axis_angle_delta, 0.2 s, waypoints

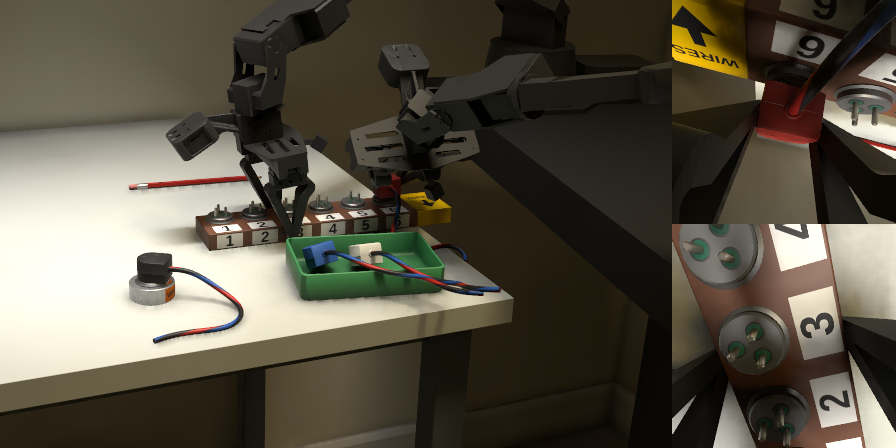R 486 -173 17, -13 -1 -99, -13 99 1, 60. L 354 -200 51, 10 -75 -65, 99 14 -1, 27. Camera 698 930 451, -23 -90 -36, -97 23 3

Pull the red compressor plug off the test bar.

right position: 0.0 -0.1 0.0; rotation: -0.03 -0.02 1.00 1.0; gripper: 5.5
left position: -0.1 -0.5 0.0; rotation: 0.25 -0.97 -0.02 8.0; gripper: 2.3
